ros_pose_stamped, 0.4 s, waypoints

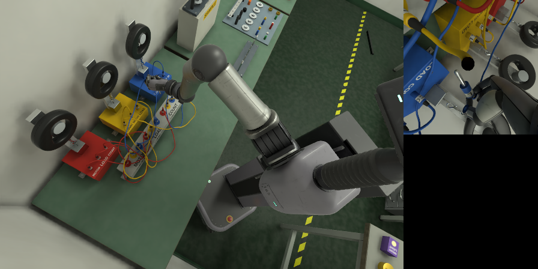R 252 -651 162, -10 -94 -31, 99 -11 1, 0, tips 13 35 90, 16 41 91, 5 38 53, -9 36 47. Base. Camera 428 -128 891, -31 -24 -92, -86 48 17
pose: {position: {x: 0.2524, y: -0.6506, z: 0.1617}, orientation: {x: 0.607, y: 0.537, z: -0.433, w: 0.395}}
gripper: {position: 0.0000}
thumb: {thumb_x: 0.0131, thumb_y: 0.0347, thumb_z: 0.0898}
index: {index_x: 0.0163, index_y: 0.0411, index_z: 0.0914}
middle: {middle_x: 0.0054, middle_y: 0.0377, middle_z: 0.0526}
ring: {ring_x: -0.0086, ring_y: 0.0362, ring_z: 0.0466}
base: {forward: 0.0000, left: 0.0000, turn_left: 0.000}

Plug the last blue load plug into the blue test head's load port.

pose: {position: {x: 0.2501, y: -0.6535, z: 0.1617}, orientation: {x: 0.602, y: 0.535, z: -0.437, w: 0.400}}
thumb: {thumb_x: 0.0174, thumb_y: 0.0500, thumb_z: 0.0799}
index: {index_x: 0.0204, index_y: 0.0262, index_z: 0.0790}
middle: {middle_x: 0.0054, middle_y: 0.0378, middle_z: 0.0526}
ring: {ring_x: -0.0085, ring_y: 0.0362, ring_z: 0.0466}
base: {forward: -0.0001, left: 0.0000, turn_left: 0.000}
